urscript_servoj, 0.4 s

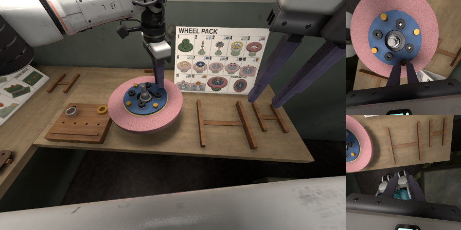R joints 148 52 -111 122 -47 95 90, 300 -211 303, 0 0 -100, -42 -91 0, 35. L joints 102 4 -98 60 -77 90 -14, 543 9 157, 1 0 -100, 94 35 1, 16. Torso joints 385. Base. Head -5 54. Camera 143 -7 484, 58 -6 -81, -9 -100 0
servoj([2.5895, 0.9138, -1.9347, 2.1373, -0.8253, 1.6654, 1.5736]) # right
rq_move(185) # right
servoj([1.7773, 0.0741, -1.7020, 1.0555, -1.3437, 1.5711, -0.2486]) # left
rq_move(222) # left
set_torso([0.385])
set_base([0.000, 0.000, 0.0000])
set_head([-0.0946, 0.9433])

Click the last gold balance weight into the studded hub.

servoj([2.5876, 0.9131, -1.9356, 2.1351, -0.8267, 1.6653, 1.5717]) # right
servoj([1.7458, 0.0690, -1.7210, 1.0560, -1.3645, 1.5436, -0.2452]) # left
rq_move(254) # left
set_base([0.000, 0.000, 0.0004])
set_head([-0.0961, 0.9434])
